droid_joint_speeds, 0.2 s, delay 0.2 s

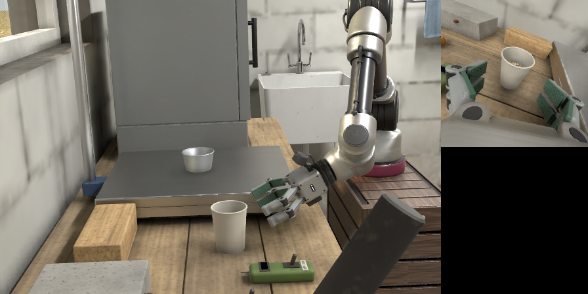R joints -71 38 102 87 -54 -44, 654 431 42, 90 12 -43, 13 -99 0, 104. Camera 745 1703 528, 0 -97 -26, -100 1 -4

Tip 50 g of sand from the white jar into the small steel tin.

[0.14, 0.17, -0.16, -0.11, 0.09, 0.01, 0.07]
